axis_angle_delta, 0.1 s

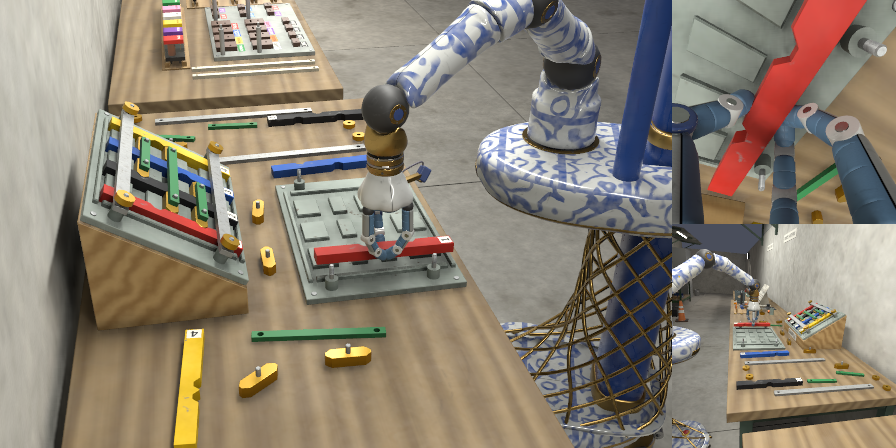R 360 499 56, -4 6 -100, -39 92 7, 15, tips 0 -34 146, 5 3 146, -5 3 146. Base. Camera 202 1645 784, 18 -84 -51, -98 -21 0

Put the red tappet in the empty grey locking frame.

position: 0.5 0.0 -0.1; rotation: 0.78 0.63 0.00 3.3; gripper: 2.6; thumb: 0.0 2.6 -1.1; index: -2.9 -1.7 -2.6; middle: 2.9 -1.7 -2.6
base: 0.0 0.0 0.0
